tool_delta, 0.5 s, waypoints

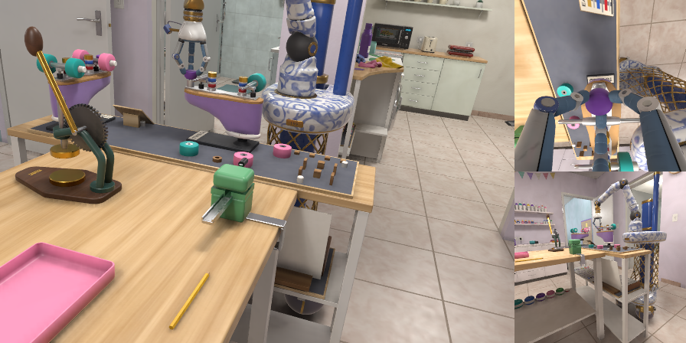R -190 232 1337, 0 100 -1, 78 1 63, 33, tips 0 -26 146, 20 11 146, -21 14 147. Base. Camera 1246, 4 39 92, 100 -10 0

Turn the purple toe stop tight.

R499500500500500500510t500497500i505503500m495502500 B500500500
